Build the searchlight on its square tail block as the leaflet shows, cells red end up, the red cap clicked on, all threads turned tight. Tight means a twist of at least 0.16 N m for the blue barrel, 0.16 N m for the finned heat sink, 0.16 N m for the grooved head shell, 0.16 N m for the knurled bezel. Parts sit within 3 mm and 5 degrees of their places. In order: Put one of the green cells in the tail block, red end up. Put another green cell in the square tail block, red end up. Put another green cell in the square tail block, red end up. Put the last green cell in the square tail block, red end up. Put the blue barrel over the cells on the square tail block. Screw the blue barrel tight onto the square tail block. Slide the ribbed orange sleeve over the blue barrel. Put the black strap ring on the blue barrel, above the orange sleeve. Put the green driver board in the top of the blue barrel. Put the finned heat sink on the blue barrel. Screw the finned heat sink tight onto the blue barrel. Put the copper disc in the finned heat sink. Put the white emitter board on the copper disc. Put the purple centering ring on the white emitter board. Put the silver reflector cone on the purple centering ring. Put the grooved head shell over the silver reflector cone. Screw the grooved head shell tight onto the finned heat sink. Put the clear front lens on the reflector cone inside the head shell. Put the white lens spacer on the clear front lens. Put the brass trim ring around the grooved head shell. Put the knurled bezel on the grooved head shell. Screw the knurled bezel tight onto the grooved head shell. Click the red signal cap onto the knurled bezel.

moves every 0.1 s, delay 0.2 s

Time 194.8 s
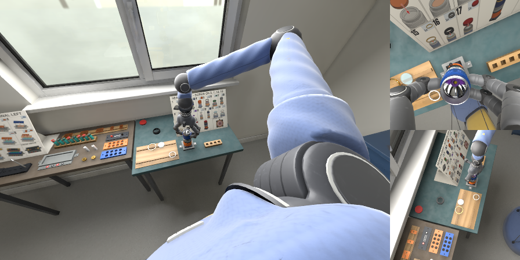C547 R488663392499600503596502471049t500463663i515534660m485534661e587536398 E465546

R500500498500549500500
R500499498500550500500
R499500498500549500500e498505502
R499500498500549500500
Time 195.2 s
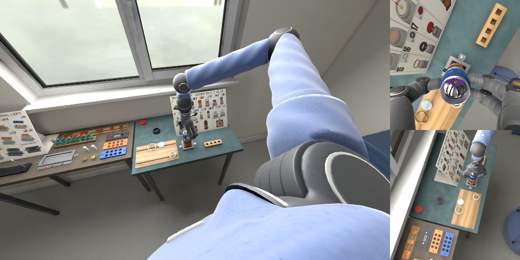C547 R489662392501600503553502415049t500463663i515534660m485534660e586536398 E465546

R499500498500549500500
R500500498499549500500e501506499
R500500498499550500500
R499500498500551500500
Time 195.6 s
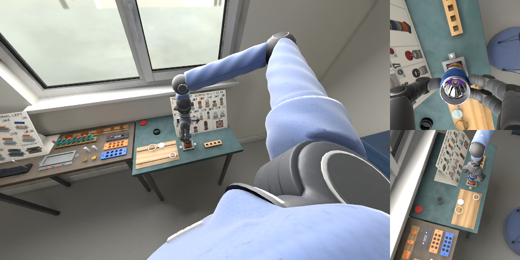C546 R489664392502600502484502401049t500463663i515534660m485534660e586541399 E465546

R499500498500551500500e503506500
R499500498499551500500
R499500498499551500500
R499500498500551500500e505507499
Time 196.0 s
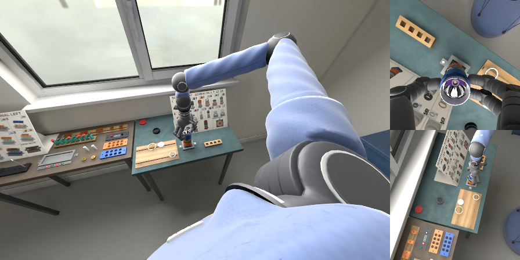C547 R489663391502600500422502437049t500463663i515534660m485534660e586541398 E465546

R499500498500551501500
R498500498500550501500
R499500498500549501500e508506498
R499500498500549500500
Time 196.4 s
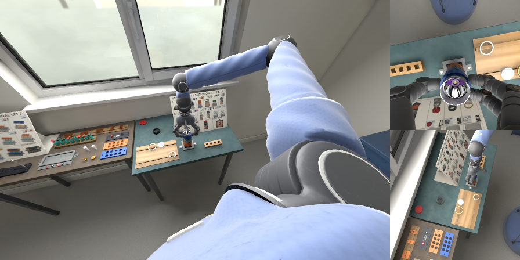C547 R489663391501600498400501507049t500463663i515534660m485534660e588543398 E465546

R498500498500549500500
R499500499500545501500e507508497
R499500499500538501500
R499500499500526501500t500505498i500497499m500496499
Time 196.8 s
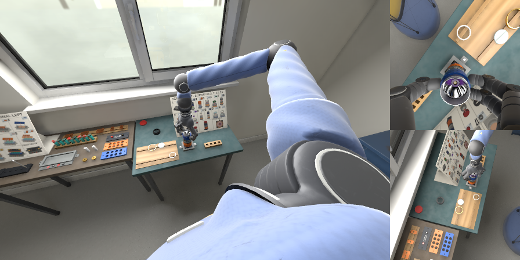C546 R488664391500600497429502570049t500463663i515534660m485534660e590547398 E465546

R499498498500512500500t500501500i500499500m500499500
R499497498501497500500t500499501i500501501m500501501e501495500
R499498498501481500500t500497504i500503503m500503503e496484500
R499498499501468500500t500496506i500503504m500503504e494483500
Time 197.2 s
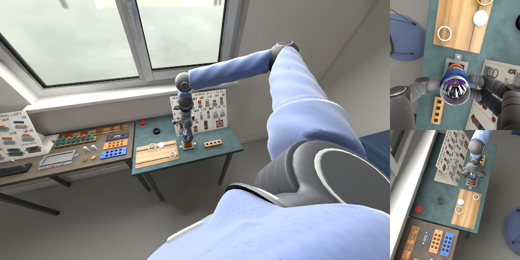C547 R488663391498600498462502592050t500462663i515534660m485534660e591547397 E465546

R500498499500459500500t500494508i500504506m500502504
R500496499500453500500t500497505m500503505e497494501
R501499499500450499500t500500499i500502503e495494502
R500499499501449500500t500502497i500501502
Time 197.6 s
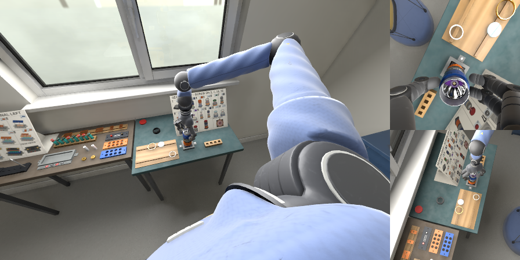C547 R488662391499600498429501570059t500457670i515538665m485538665e590540398 E465546

R500500498501449500500t500501497m500500501e497497500
R500497499501449500500t500501498
R500498499500449500500
R500498499500449500500e498495500
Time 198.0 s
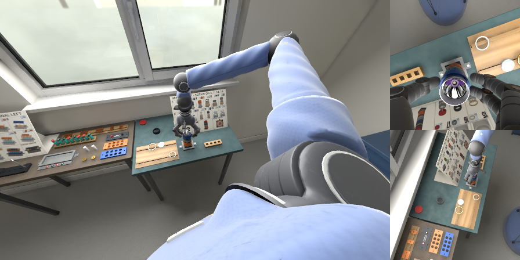C547 R489663391500600498400500504061t500457669i515541669m485540668e588539398 E465546

R500499499501450500500
R499498499501451500500
R500499499500451500500e499497500
R500499499500451500500
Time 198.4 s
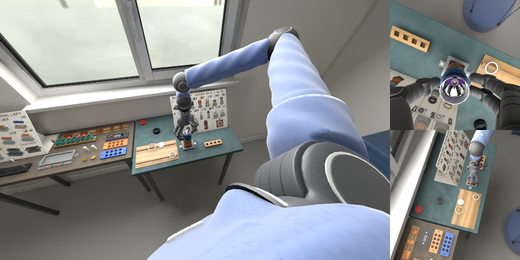C547 R489662391501600500423501436060t500458668i515541669m485540669e586536398 E465546

R500499499500452500500e500494499
R500499498500453500500e503501499
R499497499500453500500
R500498499500453500500
